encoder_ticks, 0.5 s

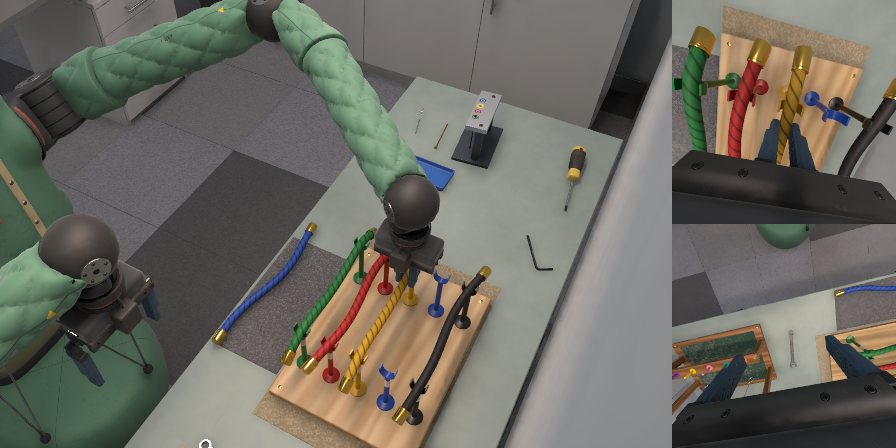R joints 106 44 -77 109 109 -108 70, 673 -163 288, 0 0 -100, 0 100 0, 110. L joints 119 32 -124 78 115 -80 -54, 929 248 126, 0 5 -100, 100 0 0, 14. Torso joints 462. Camera 1187 -441 1097, -34 57 -75, 87 49 -2
3254,2548,1175,3292,3291,814,2842,110,3401,2408,632,2932,3360,1138,1436,14,462

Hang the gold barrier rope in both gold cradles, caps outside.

3254,2548,1175,3292,3291,814,2842,110,3401,2407,632,2931,3360,1138,1436,29,462
